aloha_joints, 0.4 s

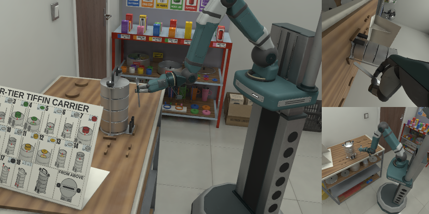R joints 7 37 130 -67 -66, 630 -92 1031, 68 -63 -37, 73 65 22, 0, tips 17 35 106, 19 54 108, 6 44 64. Torso joints 702. Base. Camera 1079 1163 1620, -37 -82 -45, -92 38 6
[0.118, 0.641, 2.266, -1.169, -1.151, 0.00, 0.017, 0.035, 0.106, 0.019, 0.054, 0.108, 0.006, 0.044, 0.064, 0.702, 0.000, 0.000, 0.000]

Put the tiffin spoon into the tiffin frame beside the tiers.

[0.110, 0.678, 2.277, -1.282, -1.269, 0.00, 0.018, 0.037, 0.105, 0.019, 0.051, 0.106, 0.006, 0.044, 0.064, 0.702, 0.000, 0.000, 0.000]
